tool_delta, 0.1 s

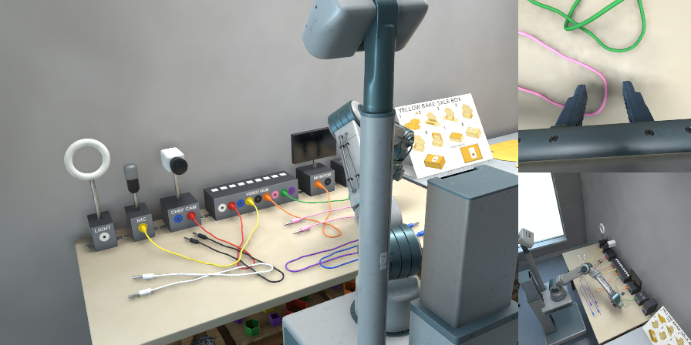R 393 662 1484, -19 97 17, 65 0 76, 44. Base. Camera 703, -2 35 94, 100 6 0

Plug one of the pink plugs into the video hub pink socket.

R514495456501500498500 B500500500
